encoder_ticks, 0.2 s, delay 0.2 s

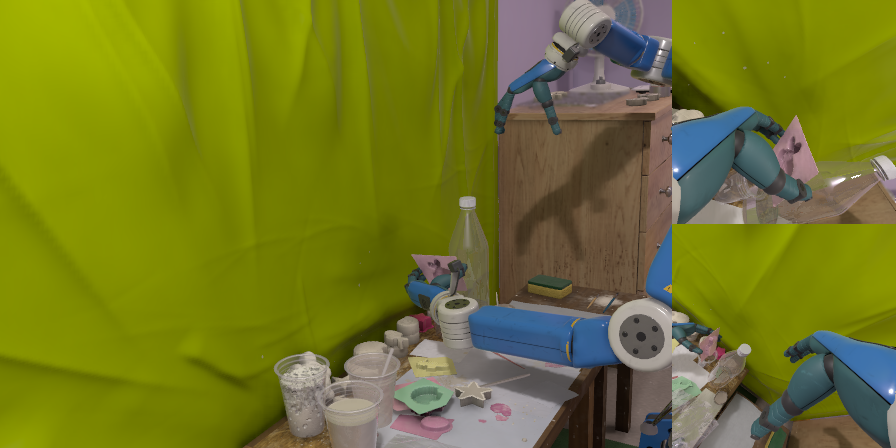R joints 72 63 -46 128 66 -97 74, 492 -127 406, 0 0 -100, 100 0 0, 96, tips 15 -12 123, 21 106 124, 4 106 125. L joints 13 11 -10 73 108 -38 9, 606 48 143, 12 -98 15, -97 -8 24, 78, tips 15 0 125, 21 -93 126, 4 -92 125. Torso joints 322. Camera -4 1224 593, 57 -78 -25, -82 -57 -7
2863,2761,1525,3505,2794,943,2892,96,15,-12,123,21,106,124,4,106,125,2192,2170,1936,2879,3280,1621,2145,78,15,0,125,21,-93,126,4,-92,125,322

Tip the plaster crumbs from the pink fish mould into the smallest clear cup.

2863,2761,1525,3505,2795,943,2892,96,15,-12,123,21,106,124,4,106,125,2196,2138,1976,2837,3332,1574,2086,63,16,-4,125,21,-91,125,4,-91,125,322
